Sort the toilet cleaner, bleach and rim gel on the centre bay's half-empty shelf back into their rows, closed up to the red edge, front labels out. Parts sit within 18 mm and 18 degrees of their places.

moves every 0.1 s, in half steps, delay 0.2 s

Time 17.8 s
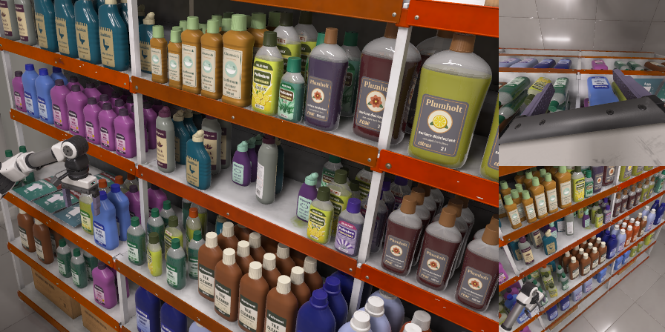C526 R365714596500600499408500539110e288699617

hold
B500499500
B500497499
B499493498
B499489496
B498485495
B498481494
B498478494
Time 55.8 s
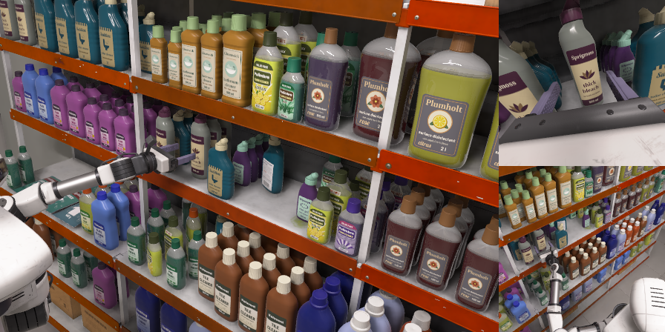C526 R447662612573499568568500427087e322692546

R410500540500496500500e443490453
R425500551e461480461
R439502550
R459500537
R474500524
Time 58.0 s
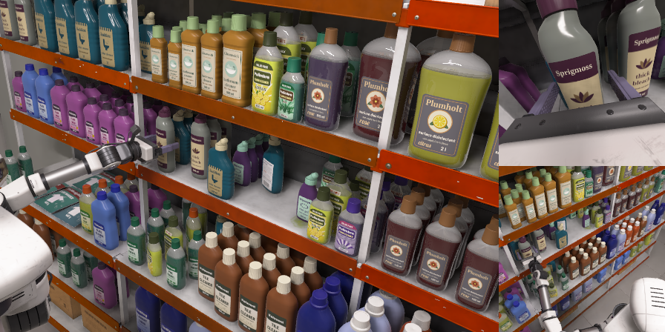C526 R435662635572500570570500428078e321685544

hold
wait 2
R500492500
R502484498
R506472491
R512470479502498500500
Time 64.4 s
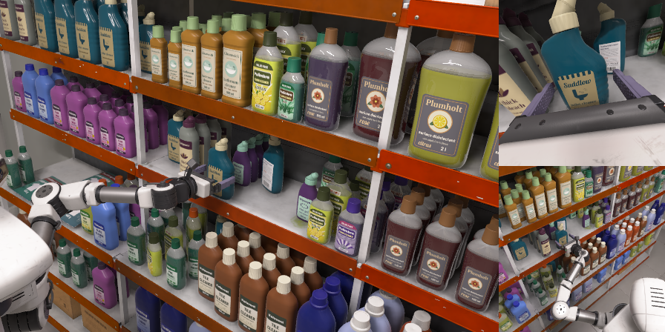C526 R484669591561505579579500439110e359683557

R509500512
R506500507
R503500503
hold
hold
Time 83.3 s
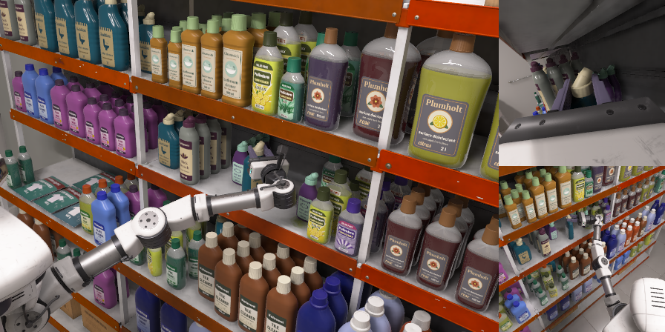C526 R510646587469485594595501532036e442675514

R459478507502514500500
R435486514500520502500
R429496513498524500500e369448587
R419498511500526500500e361470587
R410496511502530500500e352486583
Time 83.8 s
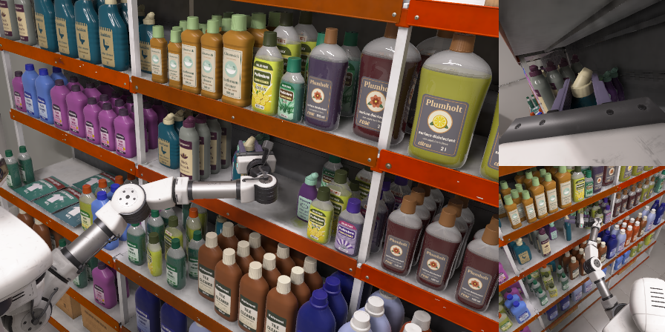C526 R497643589485485598599501516036e419661530

R404494512502532500500e344496572
R403494513500534498500e343506558
R404494512500534500500e345522550
R405494514500534500500e348548547
R403494517502534500500e347556533
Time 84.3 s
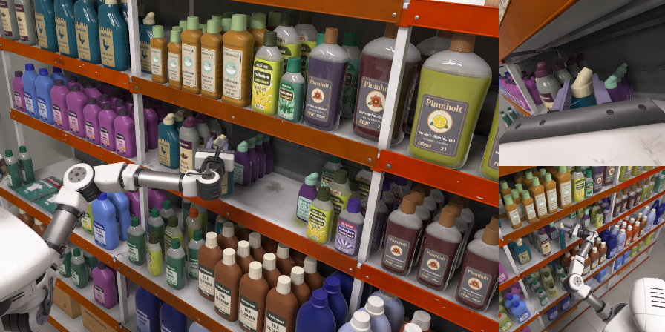C526 R476643592511485598599500489036e380661547

R404492519502534498500
R406492520502534500500
R407494524502534500500
R411496533500532500500
R415496545500532500500e381562468
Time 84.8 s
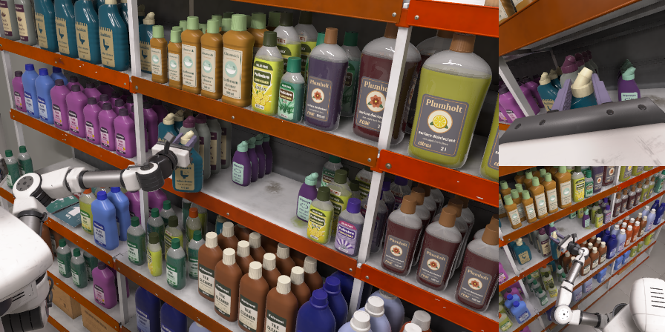C526 R449642597543485589590500457036e341676550

R424496557502532500500e401558466
R434496572502530500500e421548468
R448498574500528500500e449528474
R464498569500522500500e469502478
R476496552502516498500e484488485
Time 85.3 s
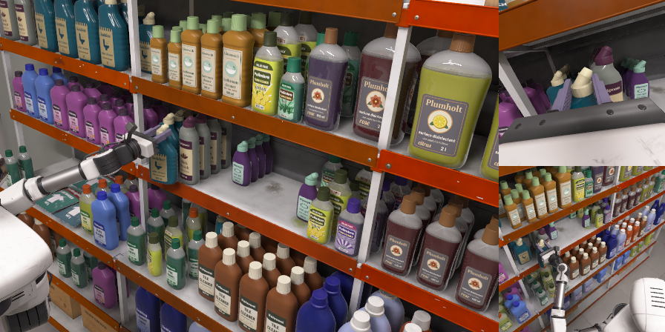C526 R433642612563485576577500436036e318689543

R487496534502510498500e492486490
R493496516500506500500e497494497
Re500500500
R500496500
hold
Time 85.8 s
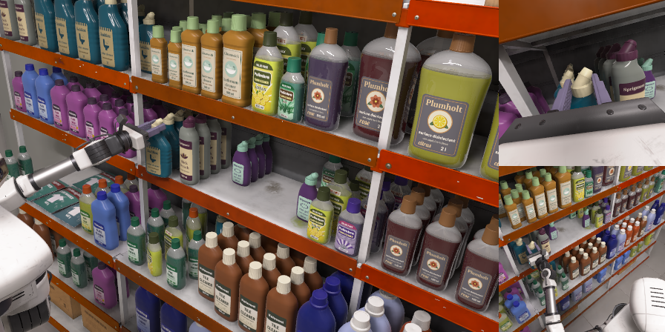C526 R430641620569484570571500430036e316687540

hold
hold
R498498509500502500500e499490496
R494498520500506498500e498480492
R490498541502512498500
R491500553502514500500
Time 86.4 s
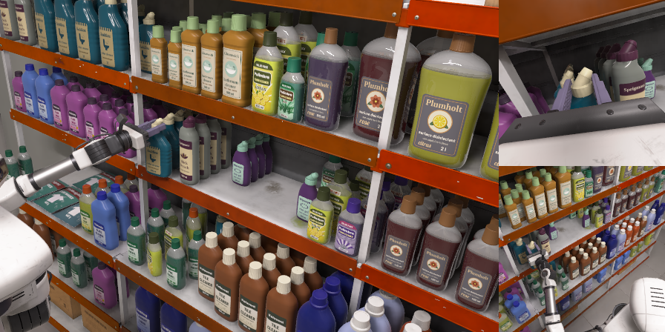C526 R430642622570484570570500429036e316685540

R495502554502510500500
R501504541500506500500
R503512524500504500500
R500516508500502500512
R498514502
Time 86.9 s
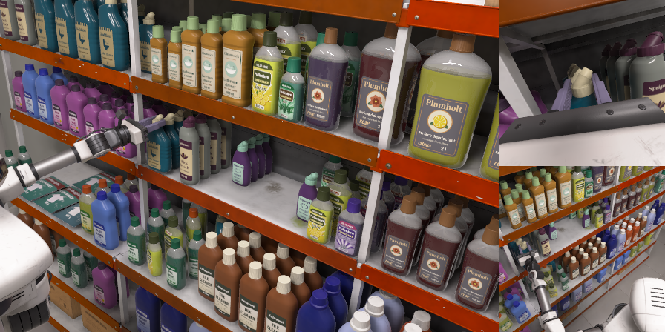C526 R429643634576483563563500423036e319674538

R500506500
hold
hold
hold
hold
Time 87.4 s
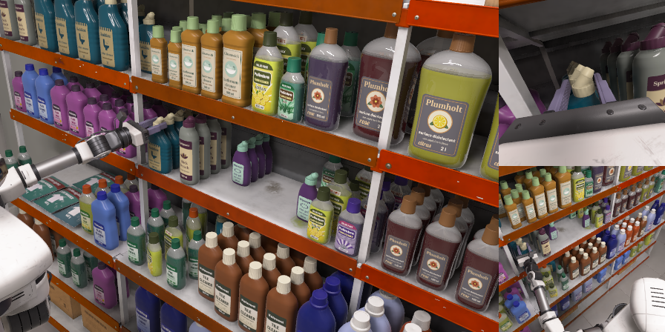C526 R429645634576483562563500423048e319676539

hold
hold
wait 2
R492500493
R483500487
R475500481
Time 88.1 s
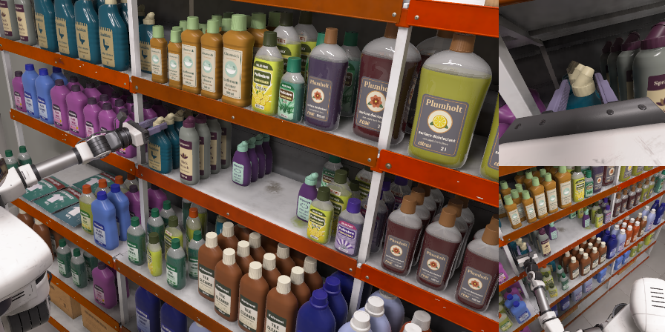C526 R429645634576483562563500423048e318676538

R472500475
R469502472
R471502469500498500500
R487506458498496502500
R505510448497492503540e480554504
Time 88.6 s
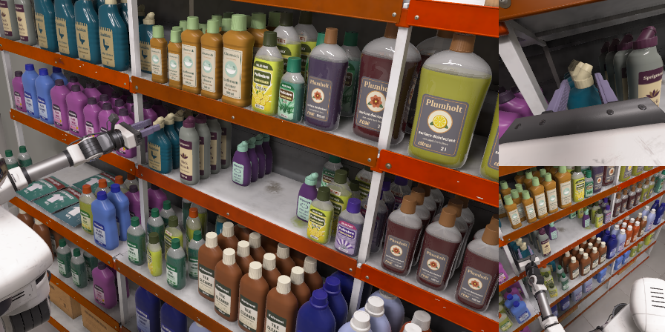C526 R422645628576483563564500423048e311678533

R533516436497490503540e497568523
R555524431495488505540e518562537
R572530434493488508540e534540542
R580536436493488508532e546512541
R583540439491490508500
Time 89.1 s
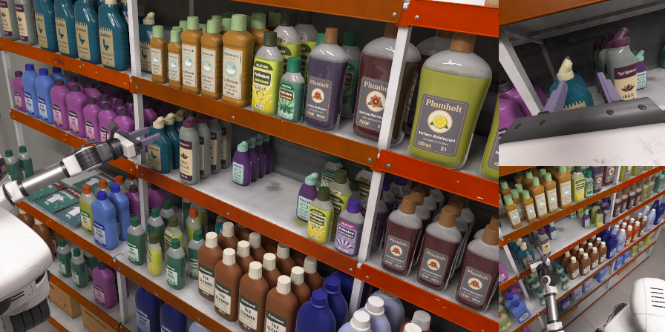C526 R428650613571488569570500428071e312692539

R586544443490490508500
R587546447490490510500e568476539
R587548447490492510500e575468535
R588548452488492509500e583466533
R592544460488492509500e595470535
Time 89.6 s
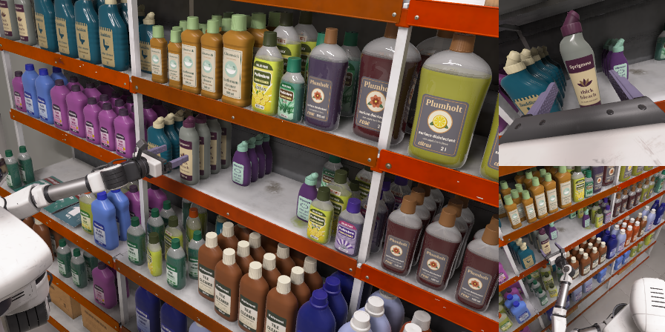C526 R450661598565500576576500435096e328688549

R594542480490494508500e598474530
R595538502491496508500e598484526
R594532527493498506500e592494521
R591528544493500506500e585500516
R578520549
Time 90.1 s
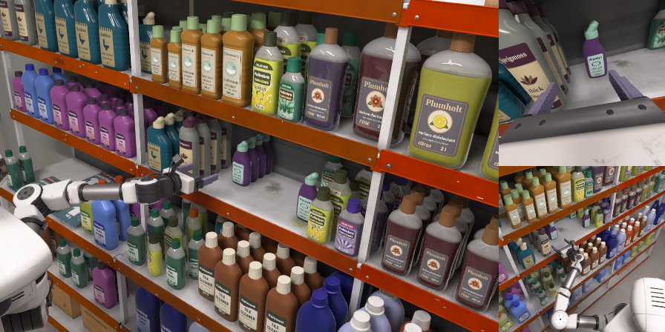C526 R477672593560512579580500439096e353683556

R565512543497502503500
R544506532
R527502521
hold
R503498503
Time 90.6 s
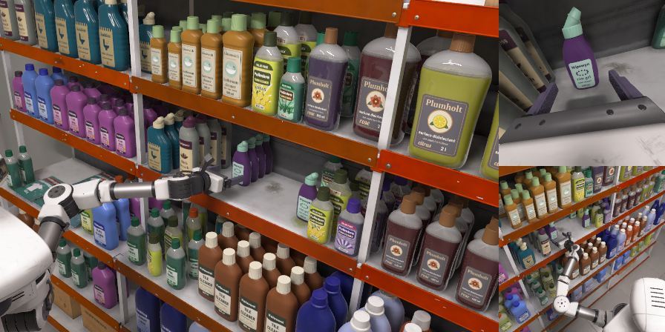C526 R491676602560516578579500439096e367685558

hold
hold
R504500509
R512500518
R523500532
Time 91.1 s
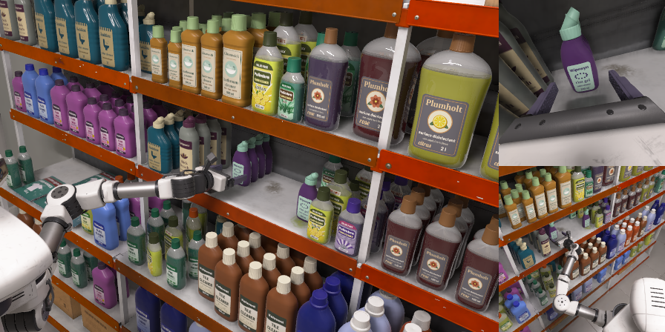C526 R492675604561515578579500439096e368685558

R532500542e533500499
R538500551502500500500e543500499
R540500553e545504499
R540500551
R537500547
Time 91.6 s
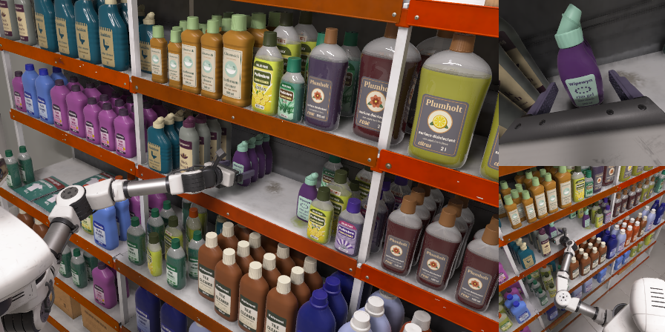C526 R502675616561515578579500439096e377686558

R528500537
R518500525500500500467
R509500512
R506498507
hold
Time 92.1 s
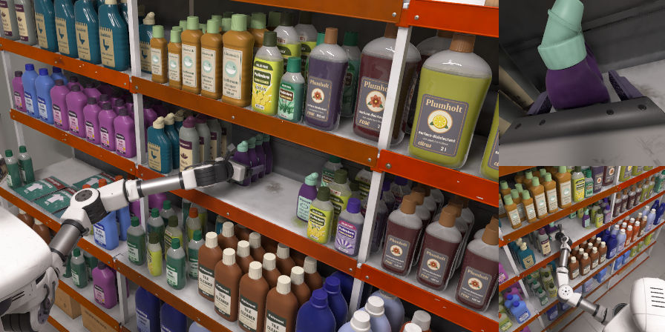C526 R507675623561515578579500439087e386687557

hold
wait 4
R500492498
R499482494
R502472479
R506470460
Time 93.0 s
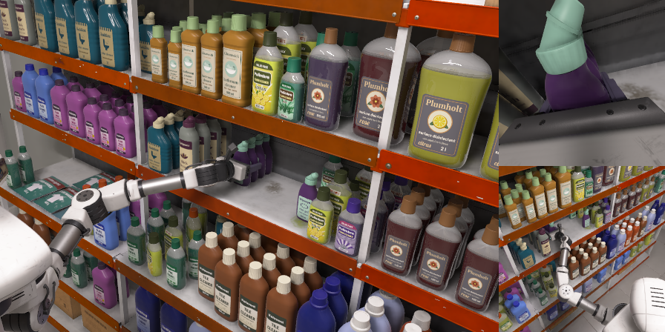C526 R507674623561515578579500439066e386686557

R515478444
R522490438e513484493
R522498450e513488493
R516498468
R507498486
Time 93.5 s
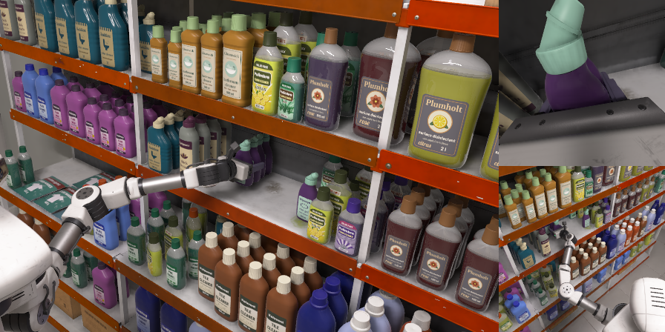C526 R511670611561515578579500439066e388683556

hold
hold
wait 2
R506498491
R516498478
R528498459
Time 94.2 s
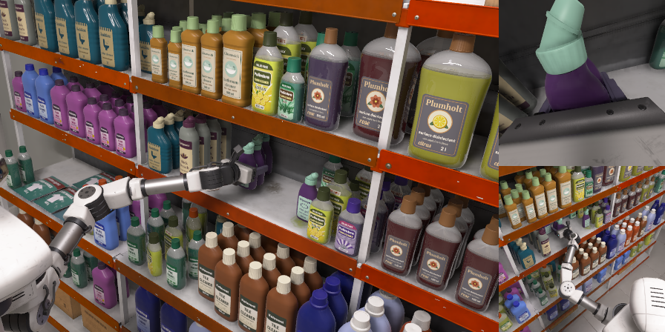C526 R512670609561515578579500439066e389683555

R534500450
R533506454
R524514468
R513520483
R504522491500500500519
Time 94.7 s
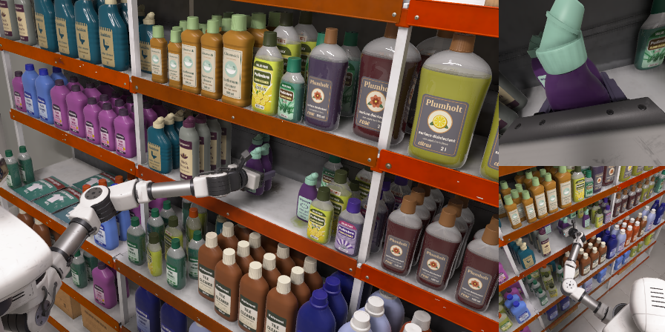C526 R519672599561515578579500439066e396683554

R502514498
R500506500
hold
hold
hold
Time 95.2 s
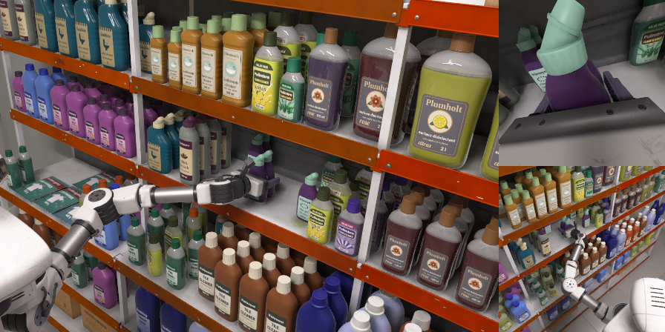C526 R521675598560515578579500439085e396685554

hold
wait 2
R494500493e492492500
R486500483
R472500465
R461500451
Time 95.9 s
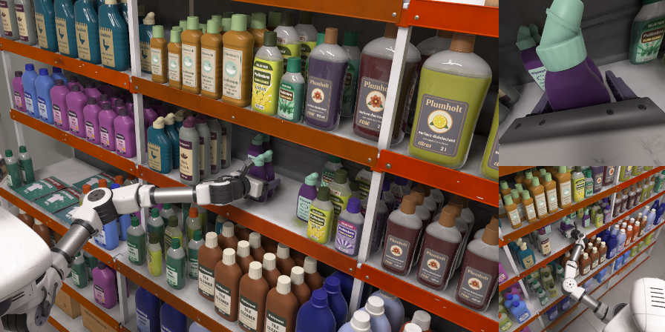C526 R519675595561515578579500439085e395683554

R455500442
R452500441e460486504
R451500453498500500500e458488505
R447500474498502500500e450492507
R438500507498504500500e430500509
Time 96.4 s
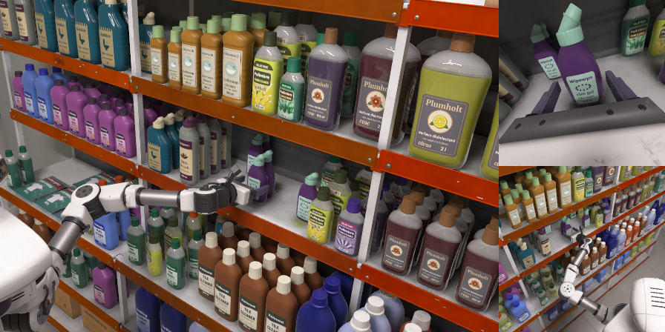C526 R508675583561515578579500439085e385681556

R428500538500506500510
R430500564500506500500
R441500580
R469500593e464516504
R499500598e498510502
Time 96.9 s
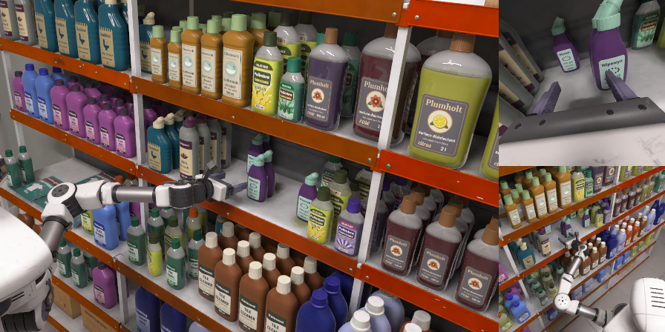C526 R491675593564515576576500435089e366684558

R529502598500498500500e535506503
R550502591500496500500e564506503
R560500571500496500500e576504500
R558500551502496500500
R545500529502496500500
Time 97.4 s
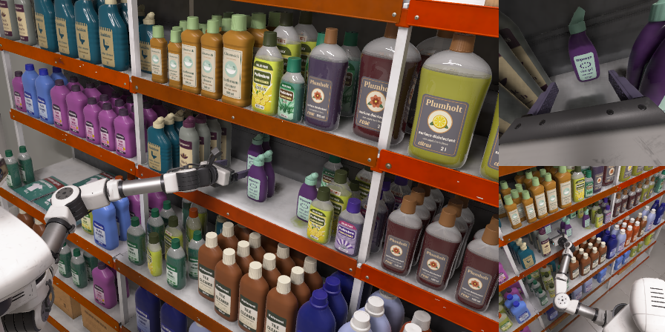C526 R500675618562516577578500437095e375686558

R532500514500496500500
R517498503
R506498499
hold
hold
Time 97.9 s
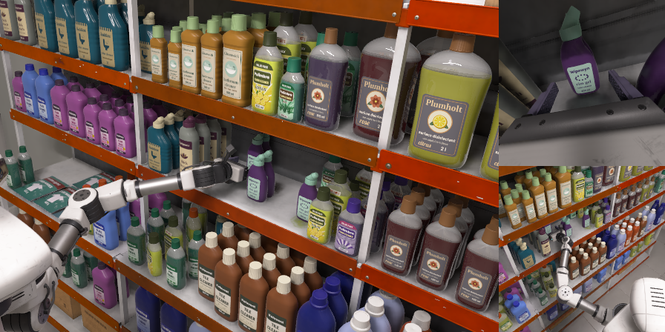C526 R506675621560515578579500439095e384687558

R508500510
R519500522
R533500538
R543498550
R547498557502500500500
R545500558
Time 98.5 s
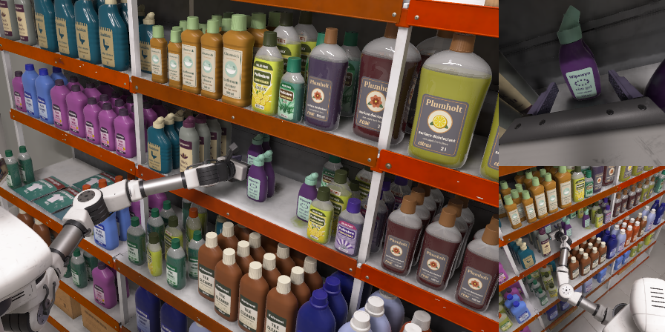C526 R512675628561516578579500439095e392688556

R534502546
R523500532500500500468
R514498519
R509498512
R505500505
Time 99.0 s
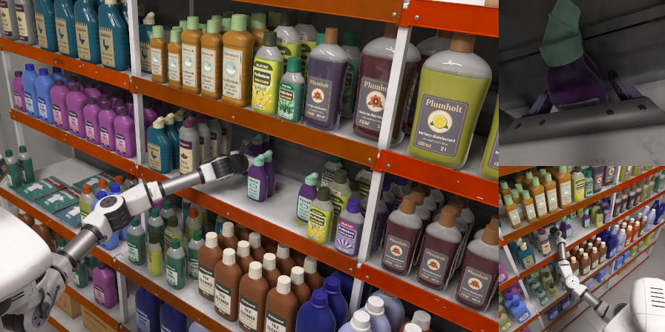C526 R520675638561515578579500439095e407689551

hold
hold
hold
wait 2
R502494500
R500486498
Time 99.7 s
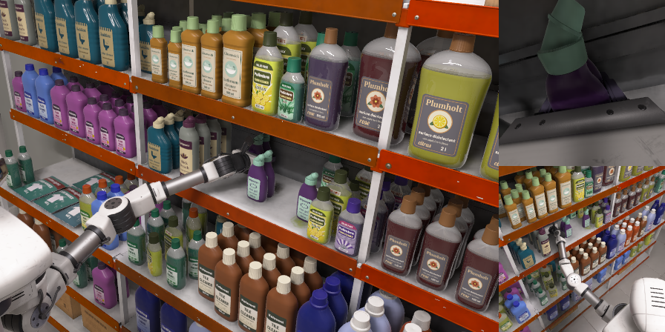C526 R520675639561515578579500439066e409689550

R492476491
R480468484500502500500
R470476476
R467488472500502500500e441486519
R474496475
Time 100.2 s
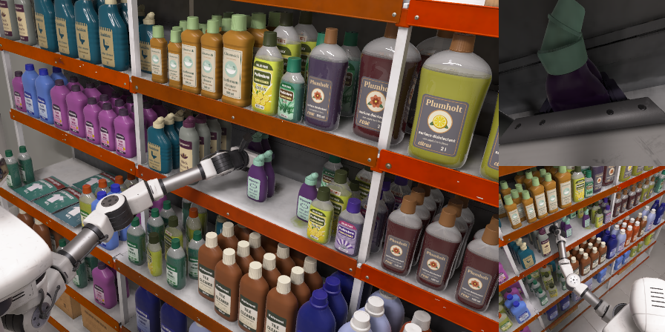C526 R516671636561515578578500438066e403686552

R482496483
R492498491
R497498497
hold
hold
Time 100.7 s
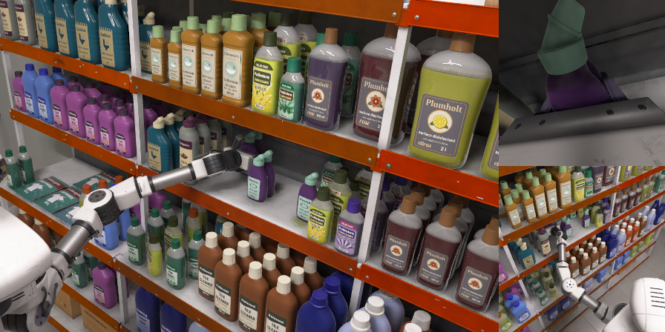C526 R513670633562515577578500438066e396685554

hold
R494498493
R488498484
R480498472500498500500
R476502464
R483510467
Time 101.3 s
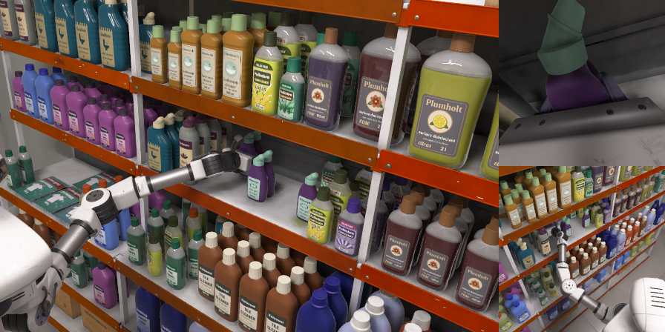C526 R511670630561515578578500438066e392685555

R489516478
R494520491
R497518497500498500520
R500512498
hold
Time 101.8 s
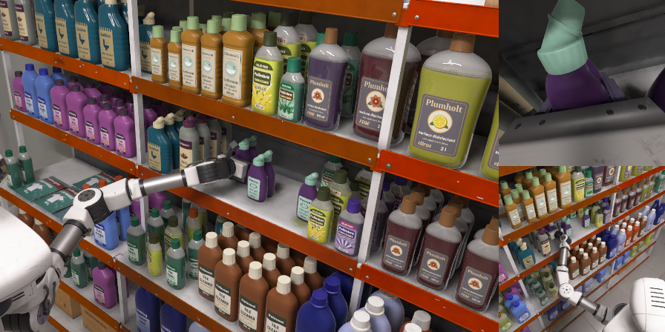C526 R508675625561515578579500439066e387687557

R500504500
hold
hold
hold
R500500500
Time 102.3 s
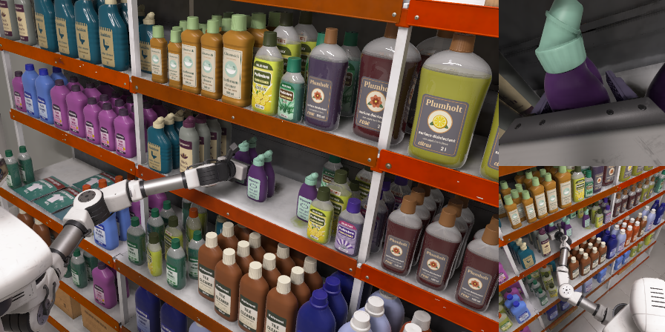C526 R508675625560515578579500439086e387687557

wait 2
R494500493
R486500483
R472500465e460490504
R463500451e450488505
R454500438e442490504
R449500433e439492503
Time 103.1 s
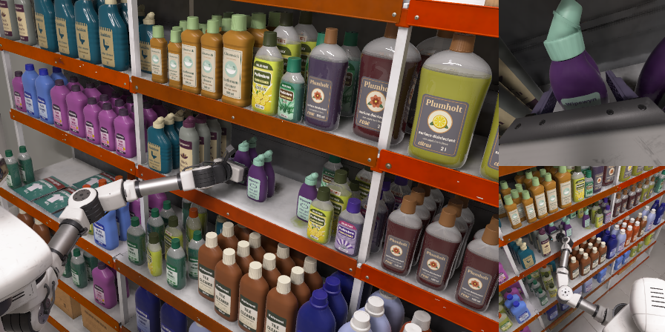C526 R503675618560515578579500439086e380686558

R442500431e434490500
R442500429498502500500e436490497
R463500422e458490497
R490500416500502500509e491488496
R531500414e532484495
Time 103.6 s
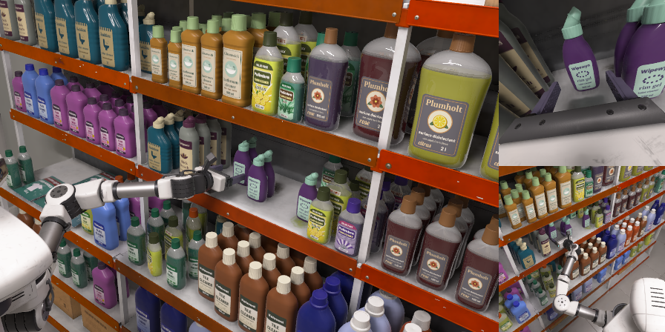C526 R490675600561515578579500439086e365684558

R556500418
R565500429
R558500445500498500500
R543498462
R528500478
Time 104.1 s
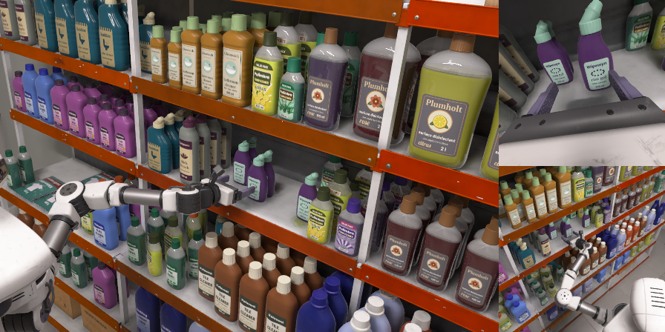C526 R503675579561515578579500439095e379681556

R510500492
R503500497
hold
hold
R506500507
R512500518e508496498
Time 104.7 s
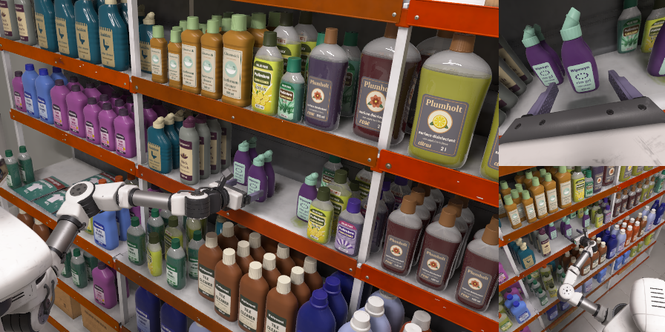C526 R505675577561515578579500439095e383680556

R525500531
R534500542
R539502549498500500500
R540502551
R540500551
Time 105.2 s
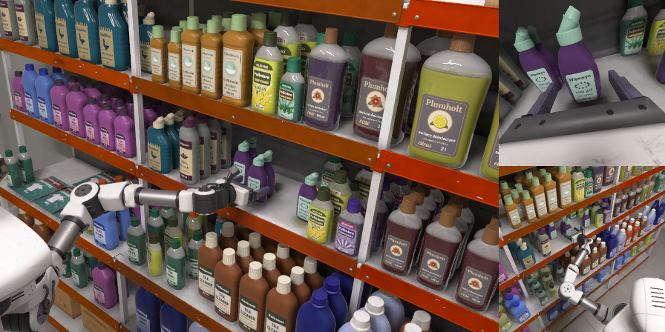C526 R512675586560516578579500439095e388681555

R537500547
R528500537
R517500523500500500468
R509500512
R506500507
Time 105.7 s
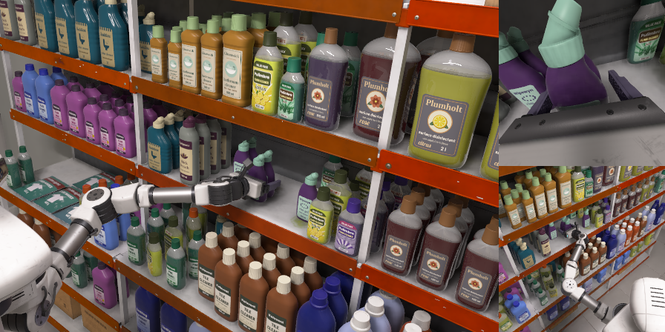C526 R520675597560516578579500439095e396684554

hold
hold
hold
hold
hold
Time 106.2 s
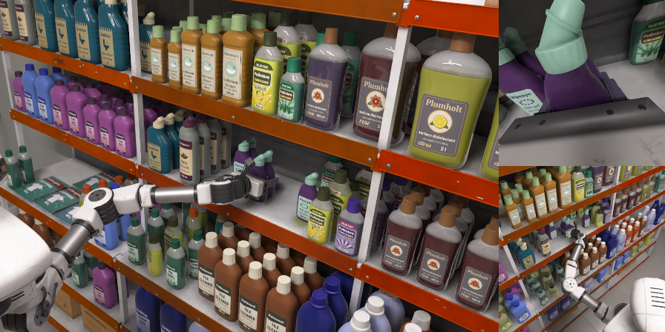C526 R521676598560516578579500439066e397684554

hold
R500492500
R498484498e499486496
R487472495e487478497
R469468490502500500500
R448476489
R435490491
R434496498
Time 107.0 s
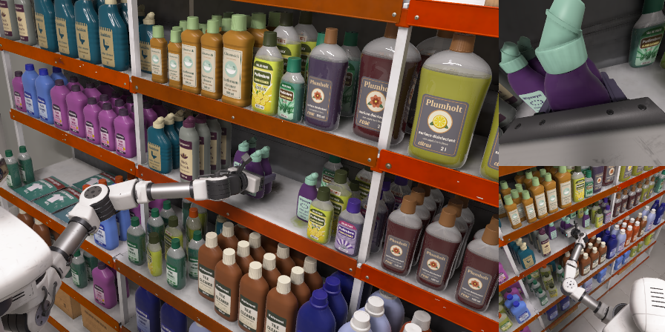C526 R515671596561515578579500439066e391680554

R442498504
R459498507
R473498506
R488498503
hold
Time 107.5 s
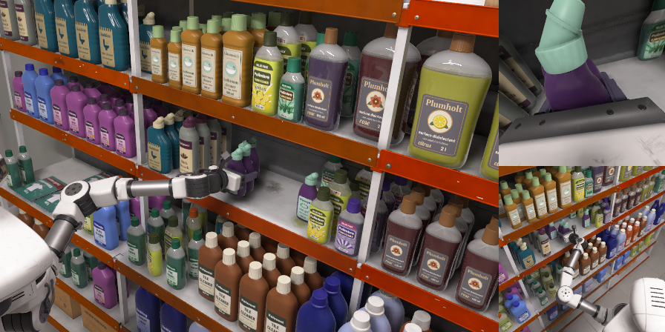C526 R502670597561515578579500439066e378680556

hold
R489498506
R479498517
R469498535
R467500548e468504503
R474508551e476506503
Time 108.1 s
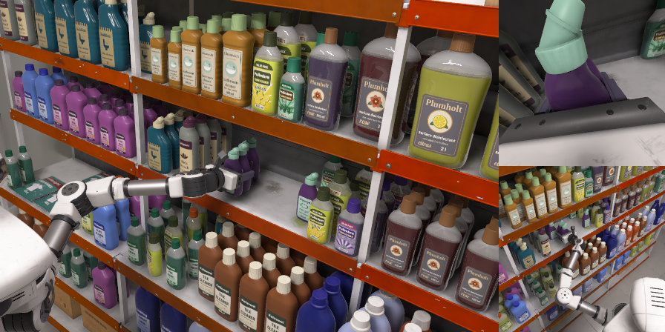C526 R499670599561515578579500439066e375681557

R488516537
R496520519
R500522508500500500519
R500514500
R500506500
